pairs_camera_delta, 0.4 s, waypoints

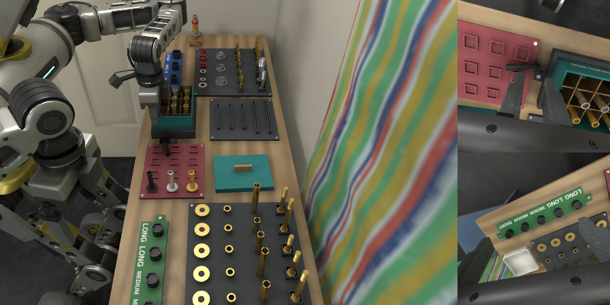R -240 89 605, -4 69 72, 17 -71 68, 110. L -202 -98 1007, -3 69 73, -4 -73 68, 24. Base. Camera 777, 4 -69 -72

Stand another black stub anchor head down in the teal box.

R: position x=+0 y=-1 z=-1 rotation rx=+0.1 ry=+0.0 rz=+0.0 | L: position x=+3 y=+79 z=-88 rotation rx=-0.2 ry=+0.1 rz=+0.1 grip=+4 | base forward=+0 left=+0 turn_left=+0.0
